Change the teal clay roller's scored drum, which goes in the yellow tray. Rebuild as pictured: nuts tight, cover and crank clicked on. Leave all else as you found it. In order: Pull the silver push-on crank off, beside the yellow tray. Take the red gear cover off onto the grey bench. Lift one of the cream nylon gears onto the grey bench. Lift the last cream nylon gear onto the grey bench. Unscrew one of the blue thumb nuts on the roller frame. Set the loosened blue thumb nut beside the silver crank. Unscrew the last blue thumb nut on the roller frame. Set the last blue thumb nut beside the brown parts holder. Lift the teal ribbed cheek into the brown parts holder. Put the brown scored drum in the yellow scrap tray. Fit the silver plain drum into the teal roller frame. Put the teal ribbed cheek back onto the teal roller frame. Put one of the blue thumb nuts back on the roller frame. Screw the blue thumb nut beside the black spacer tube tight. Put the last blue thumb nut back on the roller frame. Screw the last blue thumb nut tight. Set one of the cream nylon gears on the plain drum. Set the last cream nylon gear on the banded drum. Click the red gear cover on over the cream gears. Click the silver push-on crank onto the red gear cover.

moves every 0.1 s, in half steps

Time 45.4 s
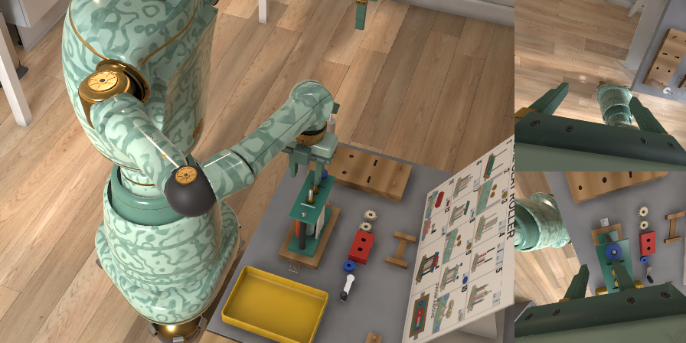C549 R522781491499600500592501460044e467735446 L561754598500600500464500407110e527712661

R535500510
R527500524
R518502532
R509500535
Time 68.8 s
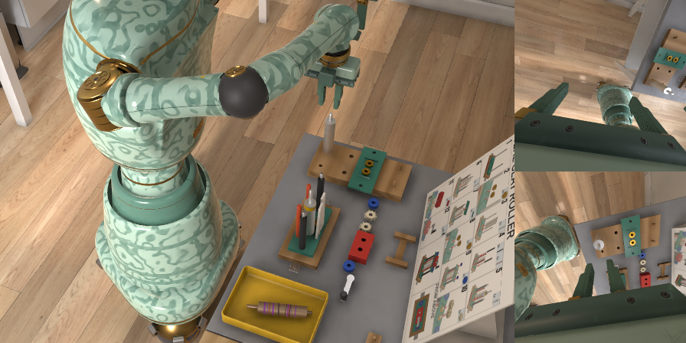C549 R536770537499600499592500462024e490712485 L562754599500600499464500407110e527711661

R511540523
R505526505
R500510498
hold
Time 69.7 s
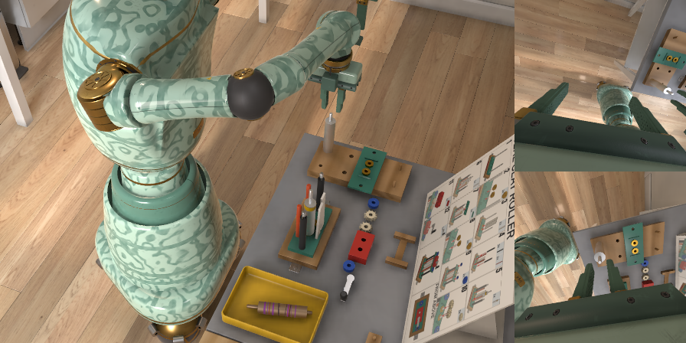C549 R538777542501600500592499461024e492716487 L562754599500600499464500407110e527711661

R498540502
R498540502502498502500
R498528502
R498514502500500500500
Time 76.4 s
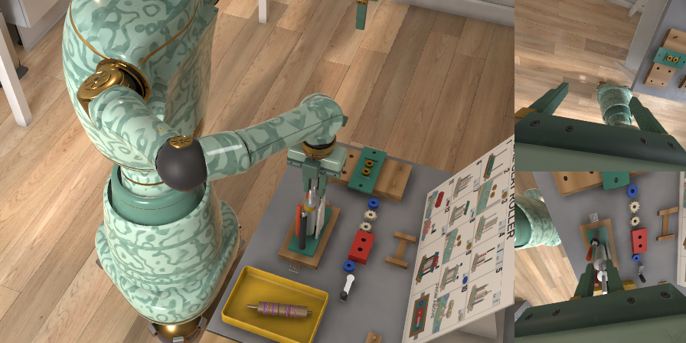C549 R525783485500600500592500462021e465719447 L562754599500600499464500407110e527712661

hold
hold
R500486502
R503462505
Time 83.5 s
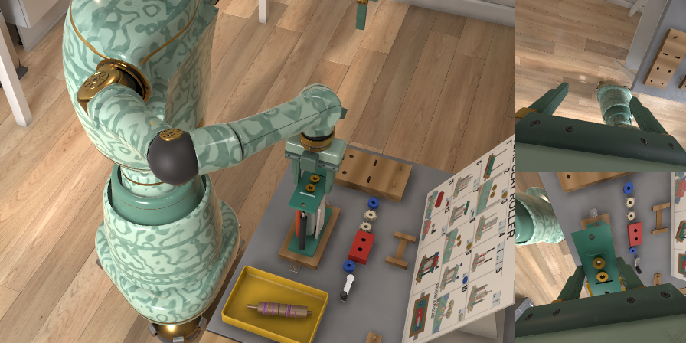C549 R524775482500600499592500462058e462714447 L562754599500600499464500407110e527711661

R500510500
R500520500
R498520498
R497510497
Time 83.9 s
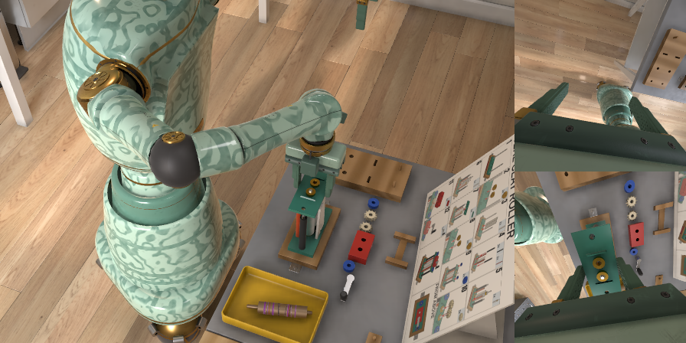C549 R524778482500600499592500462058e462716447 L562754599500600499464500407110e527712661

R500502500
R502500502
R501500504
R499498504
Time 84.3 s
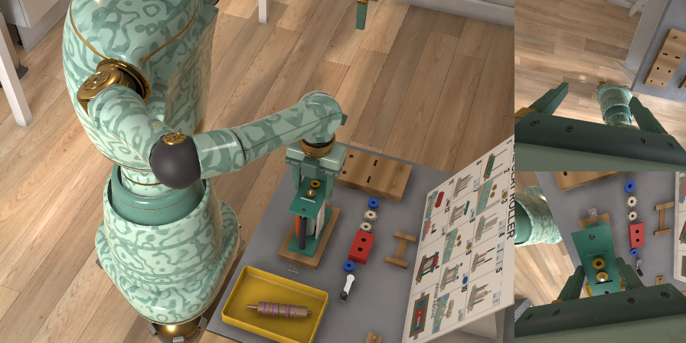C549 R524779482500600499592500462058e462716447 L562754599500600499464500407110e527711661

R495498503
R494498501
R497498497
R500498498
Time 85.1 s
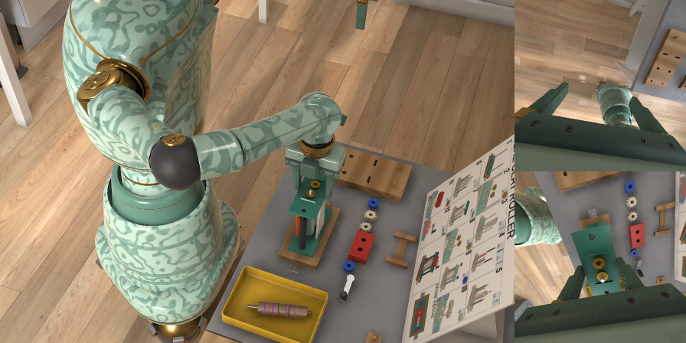C549 R524780482500600500592500462058e462717447 L562754599500600499464500407110e527711661

hold
hold
R496508499
R496518499500500500510
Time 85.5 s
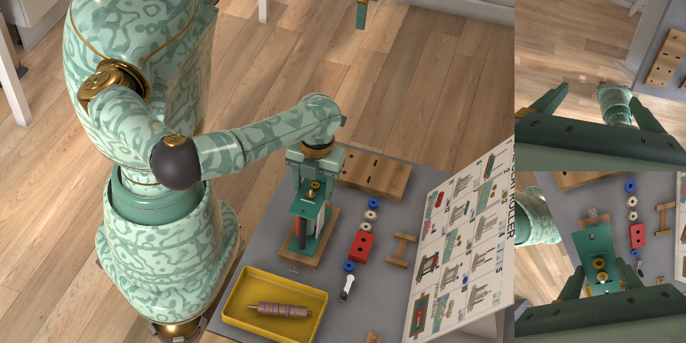C549 R524780482500600499592500462058e462717446 L562754599500600499464500407110e527711661

R496516499500500500503
R498506500
R500504502
R498506502
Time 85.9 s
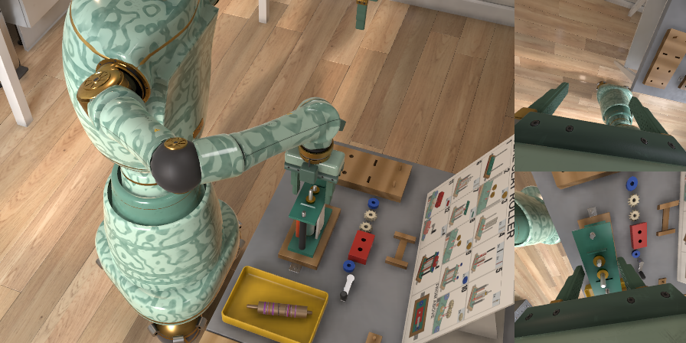C549 R524783482500600499592499462061e463719446 L562754599500600499464500407110e527711661

R492506498
R490502498
R500500502
R509500504
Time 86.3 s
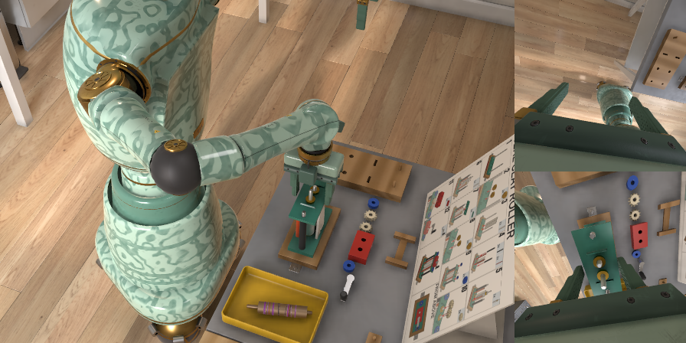C549 R524784482501600499592499462061e462719446 L562754599500600499464500407110e527712661

R500498502
R486498499
R490498498
R500500502502500502510
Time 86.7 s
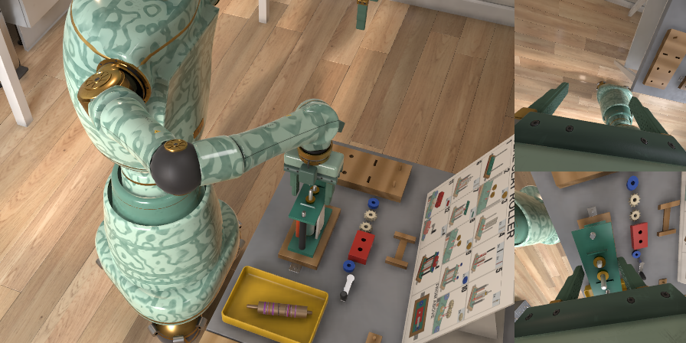C549 R524784482501600499592499462061e462719446 L562754599500600499464500407110e527712661

hold
hold
R500498500
hold
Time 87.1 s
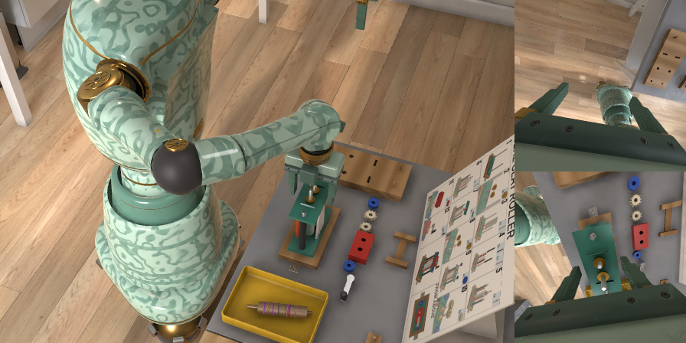C549 R524784482500600500592500462072e463719446 L562754599500600499464500407110e527711661

hold
hold
R504464501
R511430504498500500472
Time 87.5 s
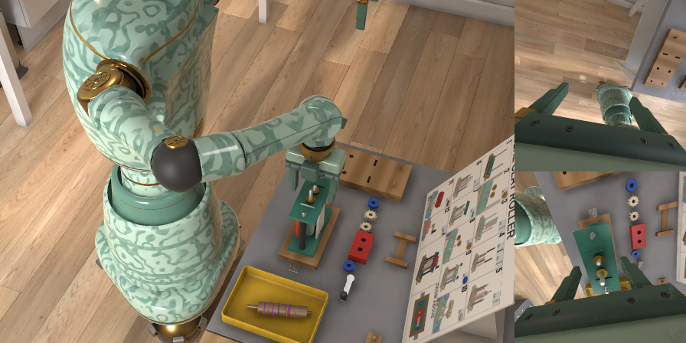C549 R524779482500600500592500462071e463718447 L562754598500600499464500407110e527712661

R529430517
R547452527500500500500
R568484535
R579510542
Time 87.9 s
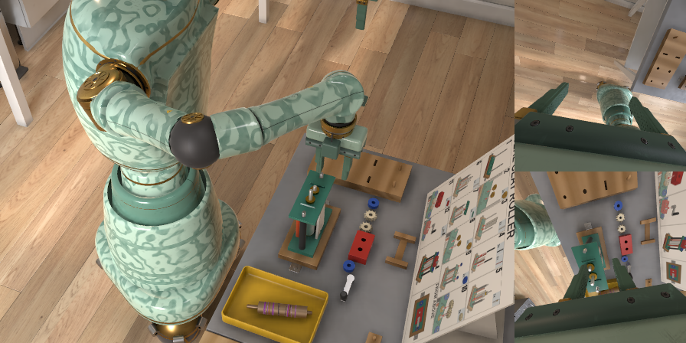C549 R536771488499600500592501462044e470713455 L562754599500600500464500407110e527711661

R581534542
R577548541
R572562538
R567572533
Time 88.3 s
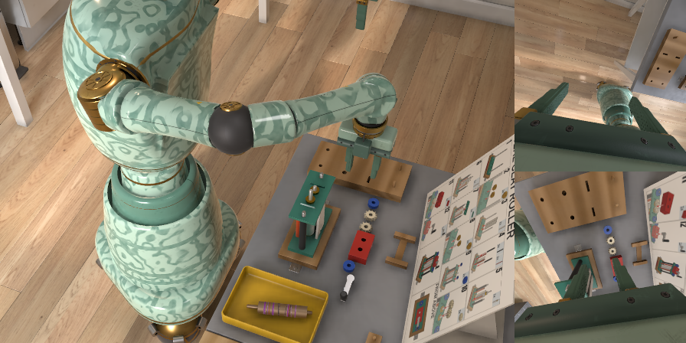C549 R553782497499600500592501462044e485720469 L562754599500600499464500407110e527711661

R557580529
R546586524
R531588517
R516582510
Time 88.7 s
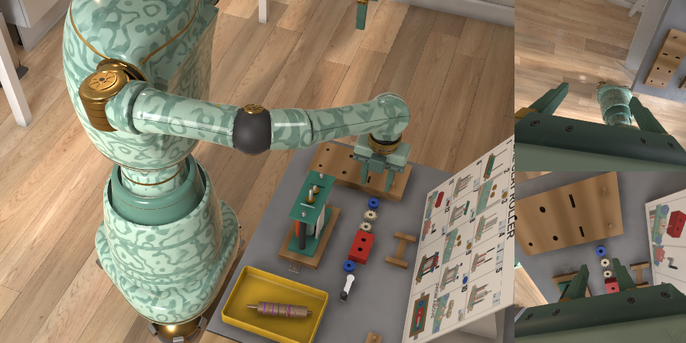C549 R561798501499600500592501461044e493733481 L562754599500600499464500407110e527711661

R507554504
R502524498
hold
R498500500
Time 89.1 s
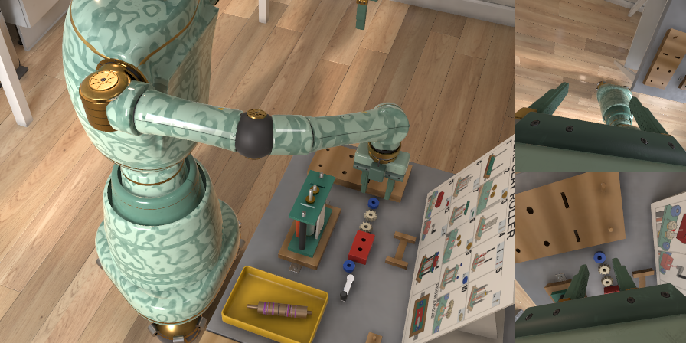C549 R562805501500600500592500461044e494737482 L562754599500600499464500407110e527711661

hold
hold
hold
R498530502
R497558503
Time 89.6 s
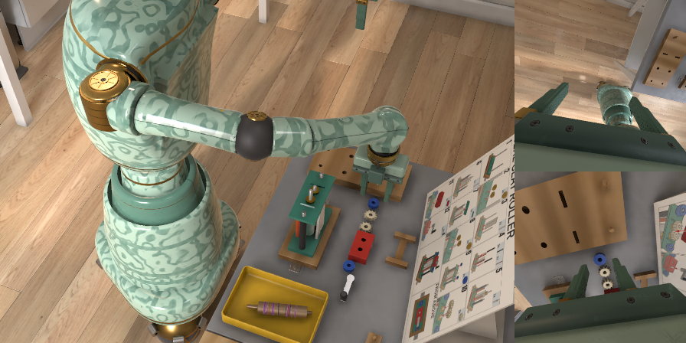C549 R562810501500600500592500461044e494739482 L562754599500600499464500407110e527711661

R497556503
R500536502
R498518500
hold
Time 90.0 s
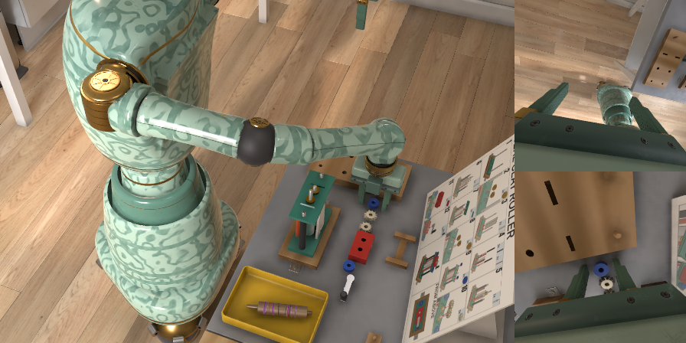C549 R562817502500600499592500461044e495744484 L562754599500600499464500407110e527711661

hold
hold
R500498500500500500471
hold
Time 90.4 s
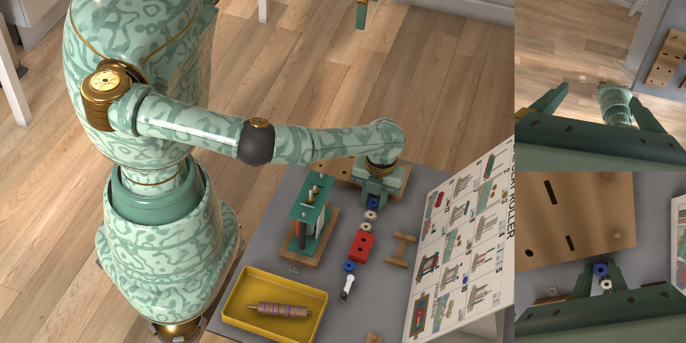C549 R562817501500600499592500461029e495744484 L562754599500600499464500407110e527711661

hold
hold
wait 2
R498462500
R494426499
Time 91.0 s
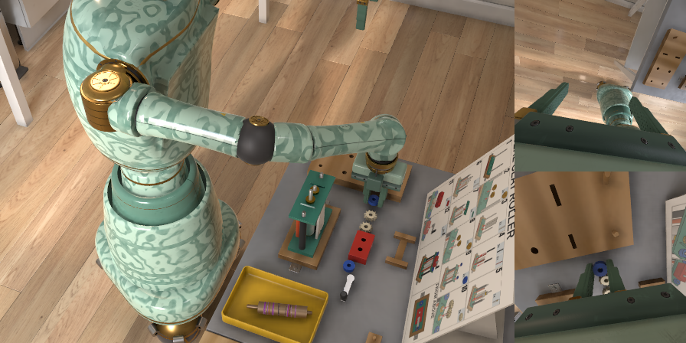C549 R562812501500600499592500461023e494743483 L562754599500600499464500407110e527712661

R486406497
R478406495502498500500
R467406491502480500500
R457410489500458502500
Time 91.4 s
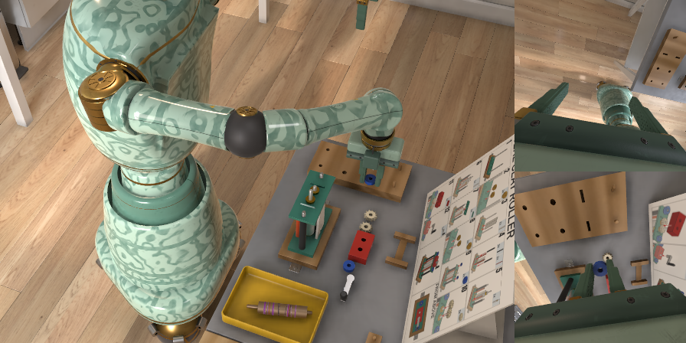C549 R556792500501600500596499471023e491729475 L562754599500600499464500407110e527712661

R445414488500444502500
R437422486499440504500
R428430484501440504500
R422440483501440504500
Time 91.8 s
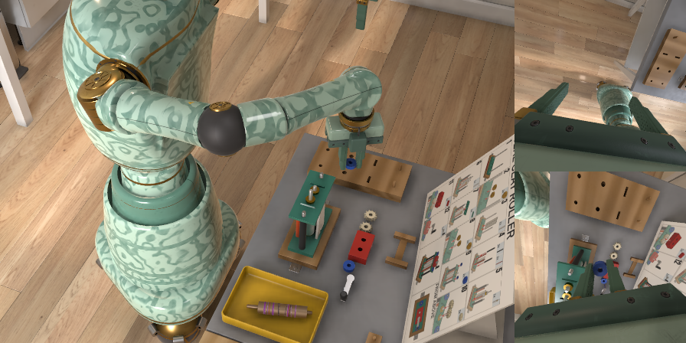C549 R543776497501600500599499515023e481716465 L562754599500600499464499407110e527712661

R420458483502444502500
R426478484500452502500
R449506489500470502500
R473528494
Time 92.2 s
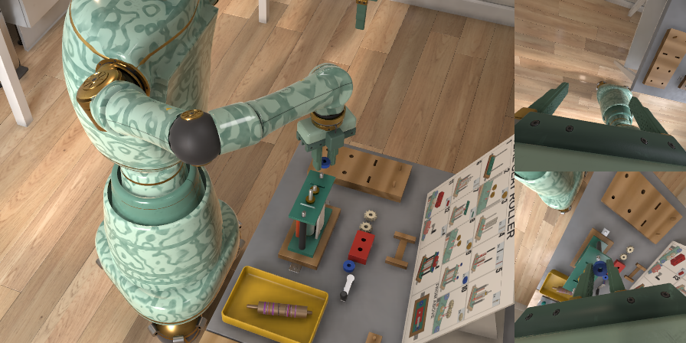C549 R530774495501600500591499542023e470711455 L561754599500600499464500407110e527711661

R490526498
R496514499
hold
hold
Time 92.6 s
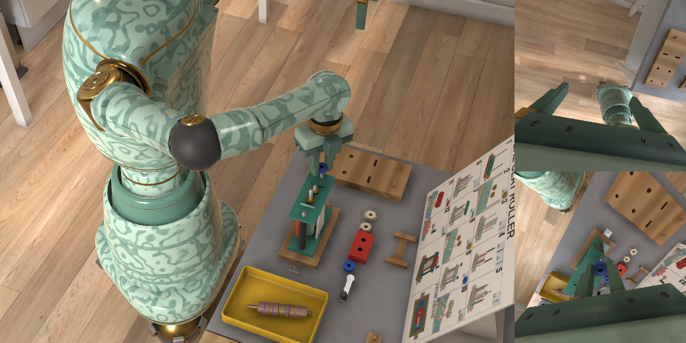C549 R529777494500600500591500542023e470713454 L562754599500600499464500407110e527711661

hold
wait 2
R500506502500510500500
R499514504500526500500
R499516504500556500500
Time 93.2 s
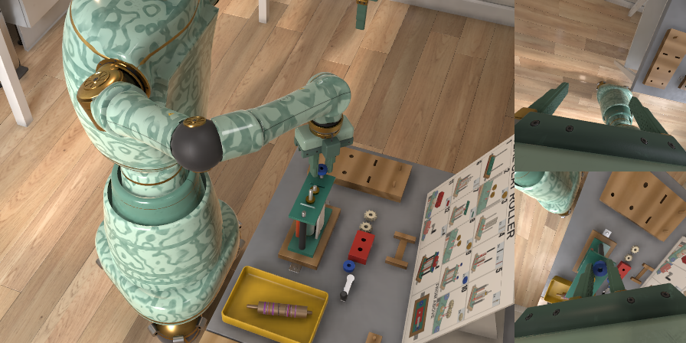C549 R529779495500600500596500529023e471714454 L562754599500600499464500407110e527711661

R500514502500584498500
R500512500500596498500
R498514502500590498500
R498508502500556500500
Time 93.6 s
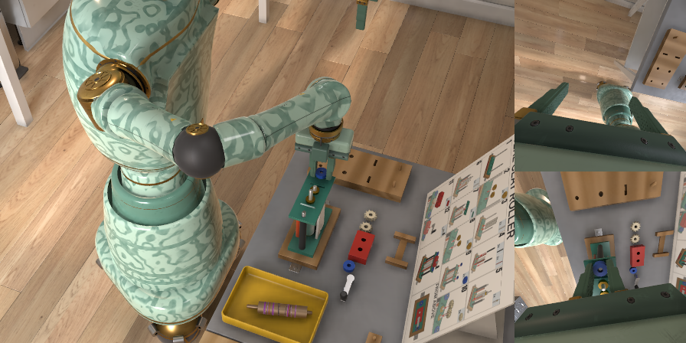C549 R529781495500600500594500465023e471718453 L562754598500600499464500407110e527712661

R498502502500520500500
hold
hold
R498500502500500500521
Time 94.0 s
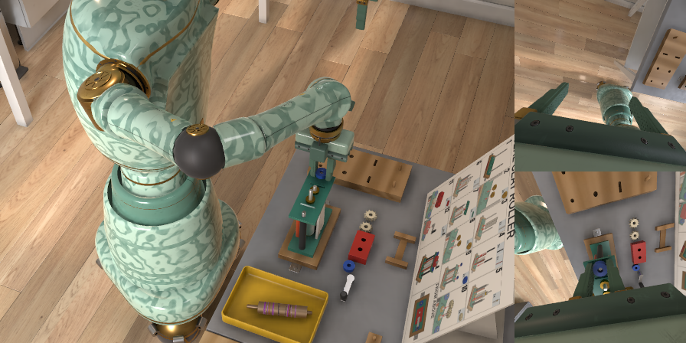C549 R529781495500600500592500461023e471718453 L562754599500600499464500407110e527711661

hold
hold
hold
R498498502
R489496504
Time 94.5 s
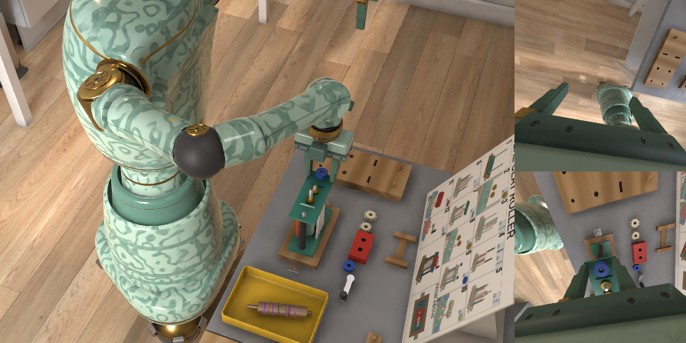C549 R529782495500600500592500461044e471718453 L562754599500600499464500407110e527711661

R480494506
R478496495
R481498484
R473498482
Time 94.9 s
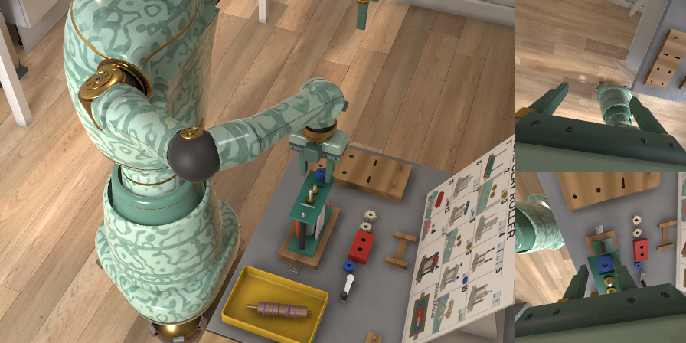C549 R526781494501600500592499461045e469718451 L562754599500600499464499407110e527712661

R463498490
R458496505
R463496521
R481498529
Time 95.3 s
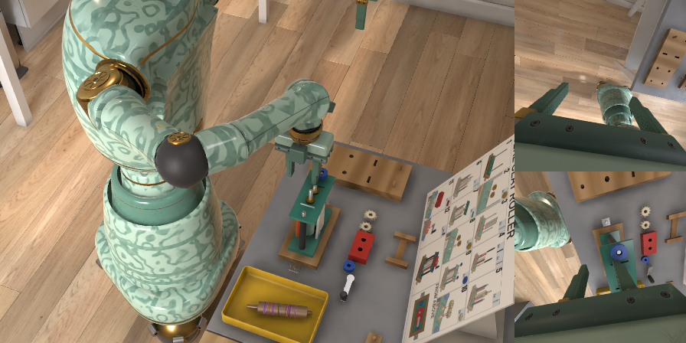C549 R519781494500600499592499460044e465717448 L561754598500600499464500407110e527711661

R495498534
R505500534
R514500532
R517500526
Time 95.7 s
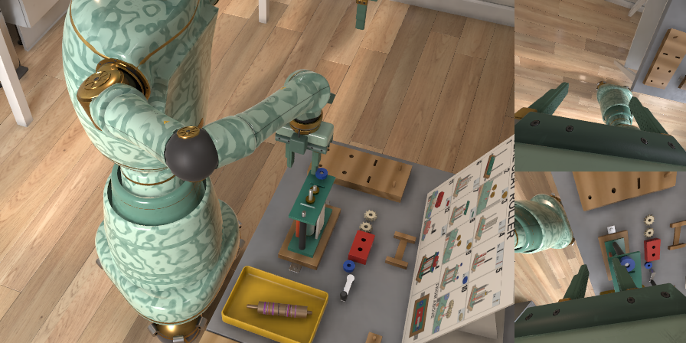C549 R520781500500600499592500461044e468717451 L562754599500600499464500407110e527711661

R522500521
R529500508
R534500495
R529500482
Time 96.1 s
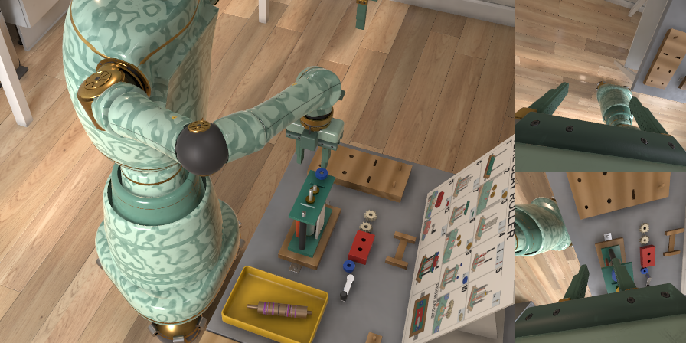C549 R525781502499600500592500462044e472717454 L562754599500600499464500407110e527711661

R518500473
R505500466
R494498464
R483498466
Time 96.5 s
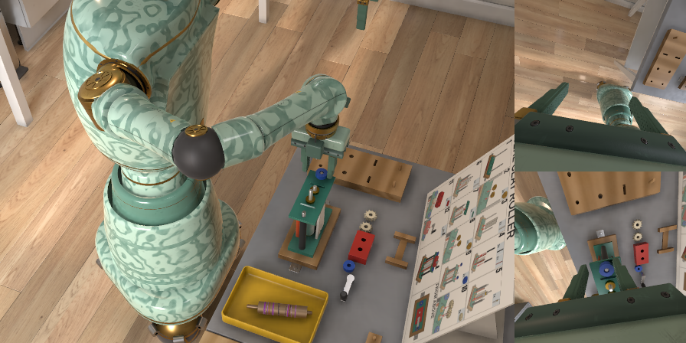C549 R527781497501600500592500462045e471718453 L562754599500600499464500407110e527712661

R479498473
R473498482
R463498490
R458498505
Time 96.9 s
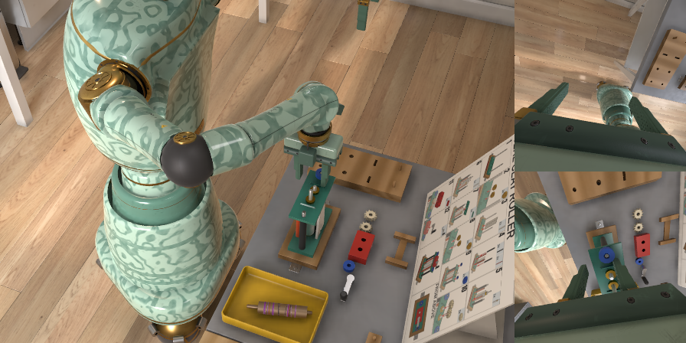C549 R522781491501600499592499461045e466718449 L562754598500600500464500407110e527712661

R460498522
R479498530
R495498534
R507498534
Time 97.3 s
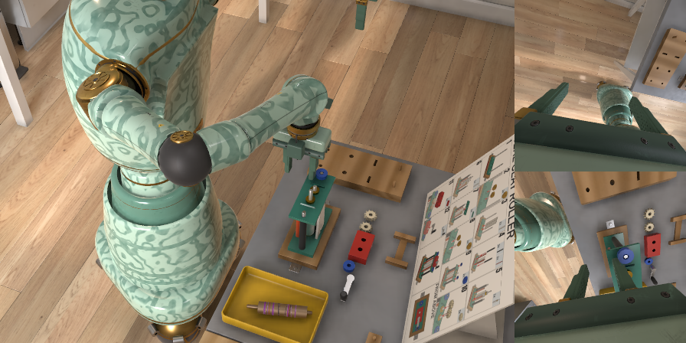C549 R518781496500600499592500460044e466717449 L561754598500600500464500407110e527711661

R514498532
R517498526
R522498519
R528498510
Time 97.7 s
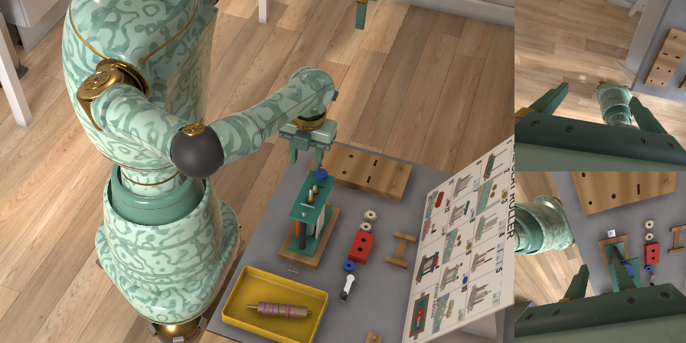C549 R522781502499600500592501461044e471717453 L561754599500600499464500407110e527711661

R533500497
R529500482
R518500473
R505498466
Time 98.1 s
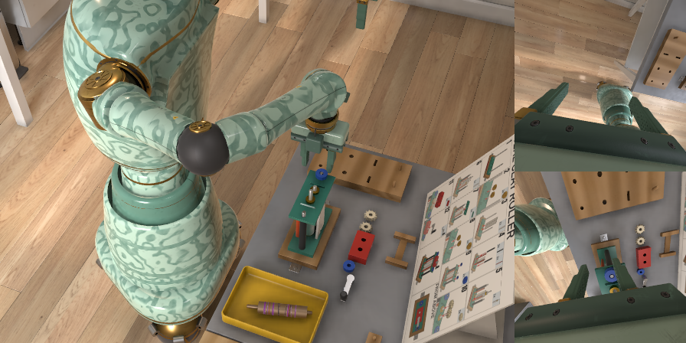C549 R528781500500600500593500462045e473718455 L562754599500600499464499407110e527711661

R494498464500494500500
R493500474500456502500
R501500488498414502500
R509500496498392502500
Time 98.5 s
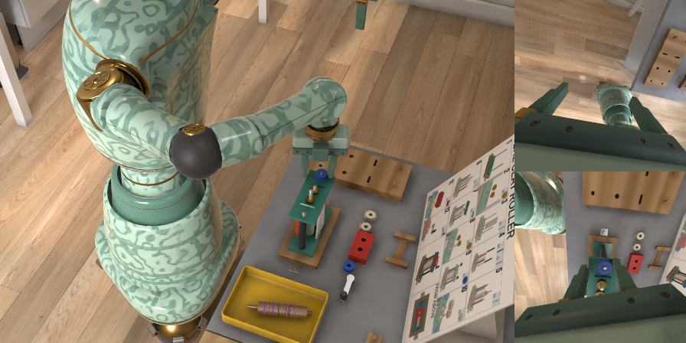C549 R528781495500600500600500504044e470717453 L561754598500600499464500407110e527711661

R511500496500396502471
R505500497500434502500
R500498498500476500500
hold
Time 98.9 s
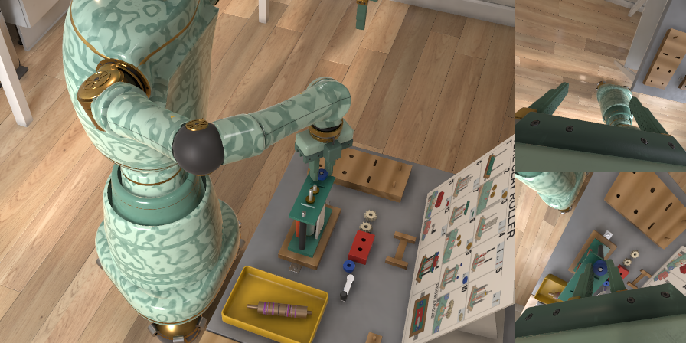C549 R529781495500600500590500543025e471716454 L562754599500600499464500407110e527712661

hold
hold
R498498500500548500500
R498498500500594498500
R498498500498610498500
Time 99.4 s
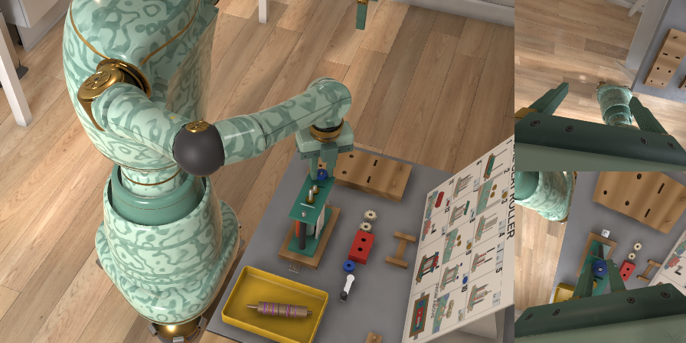C549 R529781495500600500599500511025e471717454 L562754599500600499464500407110e527711661

R498498500498612498500
R496498499498614498500
R496498501500614498500
R496498501500614498500
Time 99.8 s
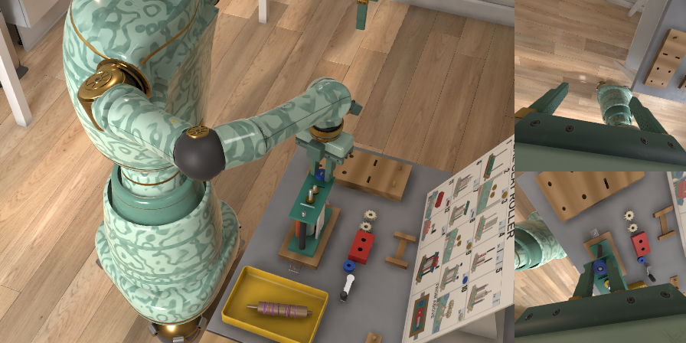C549 R529781495500600500576500435023e471719453 L562754599500600499464500407110e527711661

R496498501500610498500
R498498502500584500500
R498498502500556500500
R498498502500530500500
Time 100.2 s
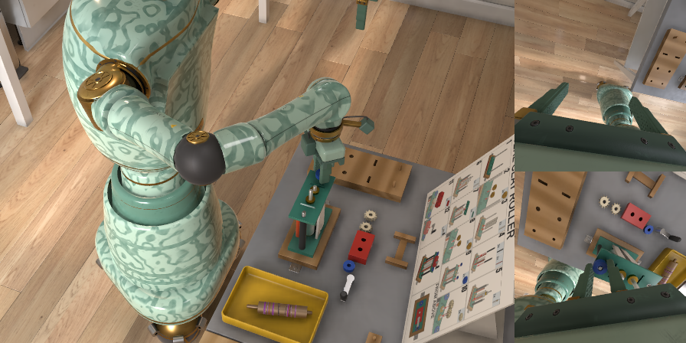C549 R529781494500600500525500403025e471721452 L562754599500600499464500407110e527711661

hold
hold
R498498502500548500500
R498498502500590498500
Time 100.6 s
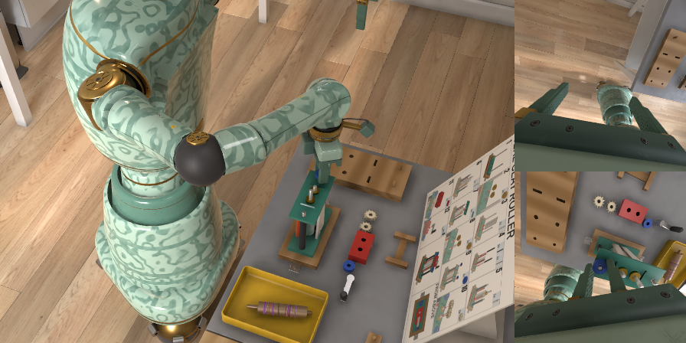C549 R529781494500600500508500400025e472722452 L562754599500600499464500407110e527711661

R500498502498582498500
R500500502500550500500
R500500502500526500500
hold
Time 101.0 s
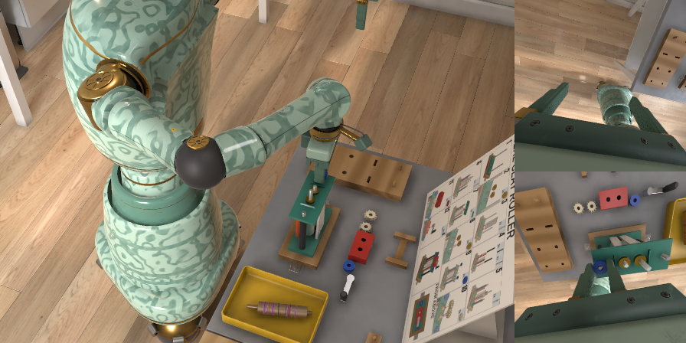C549 R529781494500600500468500405024e472723452 L562754598500600499464500407110e527711661

R498500502500506500500
hold
R498500502500504500520
hold
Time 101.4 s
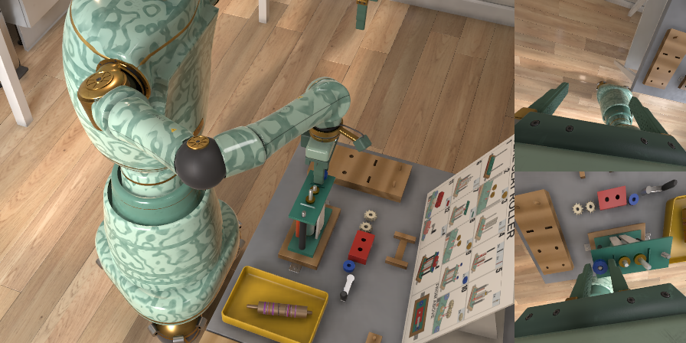C549 R529781495500600500466500406043e472723452 L562754599500600499464500407110e527711661

R498498502500502500500
hold
R500494498
R504476493500494500500
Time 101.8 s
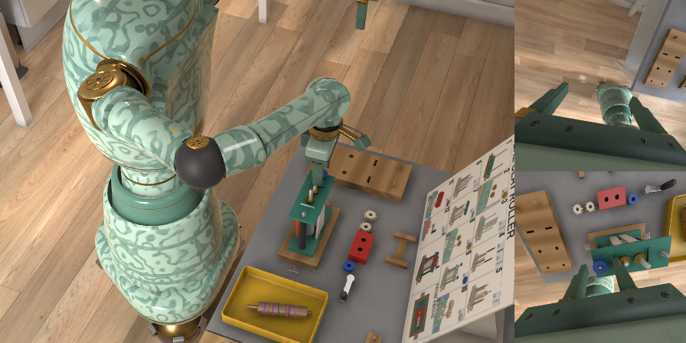C549 R529781495500600500466500406044e472723452 L562754599500600499464500407110e527712661

R508458481500484500500
R517460459500456502500
R524474438500430502500
R528492428500416502500
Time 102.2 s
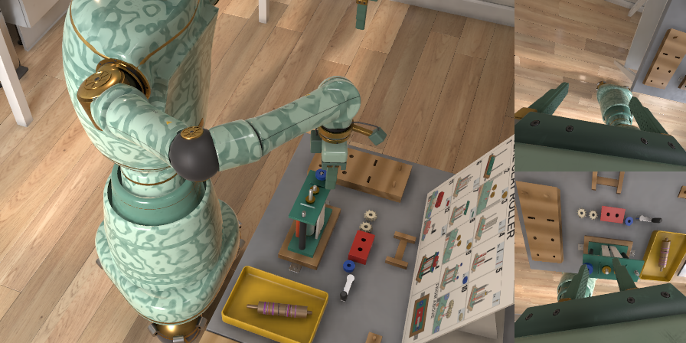C549 R533773484500600500504500400044e470718452 L562754599500600499464500407110e527711661

R528506426500414502500
R528518428500414500500
R527530430500412500500
R526542438500412500500
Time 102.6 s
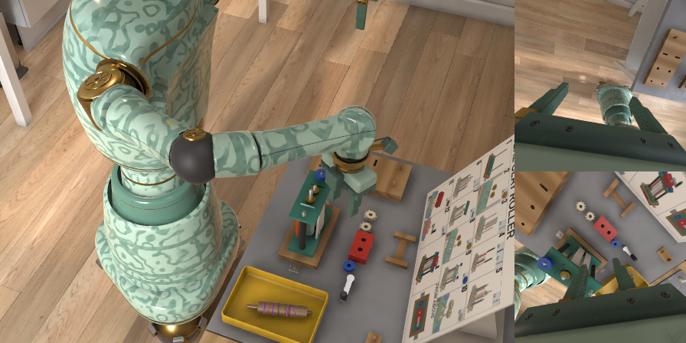C549 R540778469500600500563500423044e470719452 L562754599500600499464500407110e527712661

R522554445500416502500
R518570455500430500500
R514584464500446500500
R509592475500470500500
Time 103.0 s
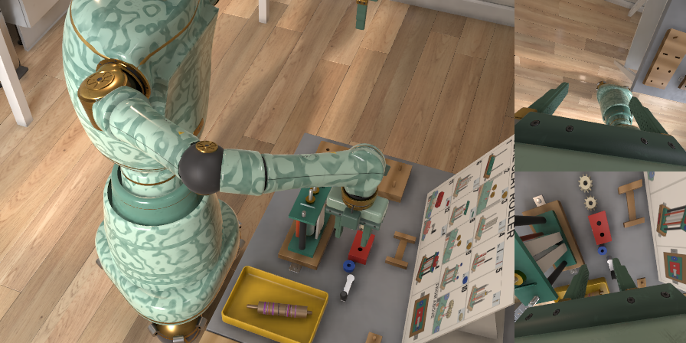C549 R544794460499600500592501460044e473727452 L562754599500600499464500407110e527712661

R504590489
R501560496
R498526500
hold
